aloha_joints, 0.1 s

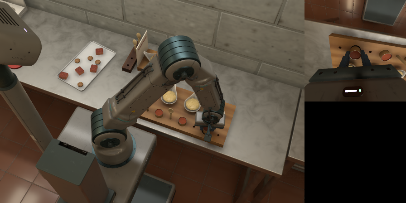R joints 59 30 4 132 25 16 -95, 307 -294 56, 17 3 -99, -26 96 -1, 34. Torso joints 555. Base. Camera -364 -349 1279, 49 22 -85, 39 -92 -1
[1.028, 0.520, 0.076, 2.302, 0.444, 0.279, -1.654, 0.30, 0.555, 0.000, 0.000, 0.000]

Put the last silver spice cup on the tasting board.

[1.036, 0.535, 0.085, 2.303, 0.448, 0.263, -1.661, 0.28, 0.555, 0.000, 0.000, 0.000]
